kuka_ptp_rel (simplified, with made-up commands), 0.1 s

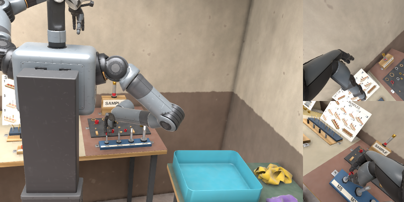R joints -22 55 -32 128 17 -37 32, 375 -194 79, -1 16 -99, 93 37 4, 0, tips 16 34 123, 24 58 125, 6 44 69, -13 41 61. L joints 108 43 -68 72 -101 87 -128, 609 -21 575, 0 0 -100, -100 0 0, 96, tips 17 13 122, 29 -106 123, 6 -107 125, -18 -107 121. Torso joints 844. Camera -1084 -203 875, 92 -13 -38, -11 -99 9

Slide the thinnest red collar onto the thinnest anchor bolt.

R: PTP_REL {A1 0.25, A2 -1.09, A3 -0.74, A4 -1.93, A5 -0.59, A6 1.13, A7 -0.51}
R: GRIP(0.5)
L: PTP_REL {A1 0.01, A2 0.02, A3 0.01, A4 0.06, A5 0.00, A6 0.02, A7 0.04}
